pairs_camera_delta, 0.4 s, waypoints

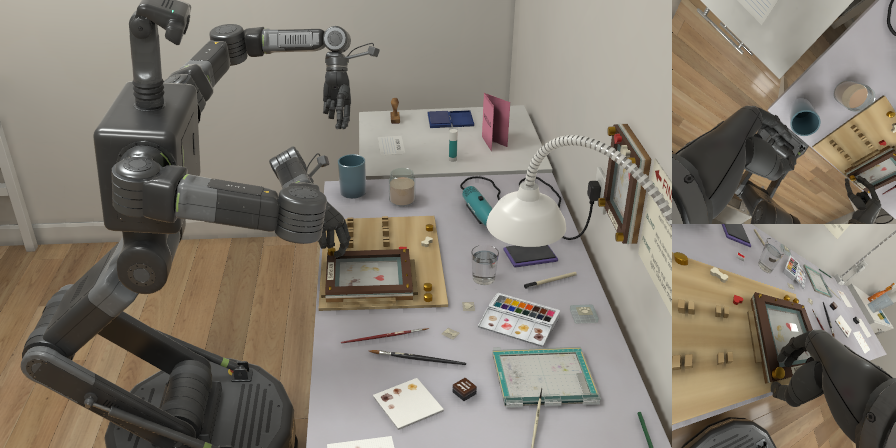R -11 55 1923, 5 85 53, 77 30 -56, 33, tips 15 23 124, 24 71 125, 6 71 125, -10 41 66, -22 39 59. L 12 -282 2191, -9 86 -50, -11 -50 -86, 23, tips 15 -27 124, 24 -66 125, 6 -66 125, -10 -40 66, -21 -39 59. Base. Camera 1117, -5 -85 -53

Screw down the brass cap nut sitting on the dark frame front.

R: position x=-1 y=-3 z=-5 rotation rx=-2.7 ry=-45.0 rz=-27.9 thumb thumb_x=+0 thumb_y=-1 thumb_z=+0 index index_x=+0 index_y=+0 index_z=+0 middle middle_x=+0 middle_y=+0 middle_z=+0 ring ring_x=+0 ring_y=+0 ring_z=+0 little little_x=+1 little_y=+0 little_z=-1 | L: position x=-1 y=+0 z=-1 rotation rx=+0.1 ry=+0.0 rz=+0.0 grip=+1 thumb thumb_x=+0 thumb_y=+0 thumb_z=+0 middle middle_x=+0 middle_y=+0 middle_z=+0 little little_x=-1 little_y=+0 little_z=-1 | base forward=+0 left=+0 turn_left=+0.0
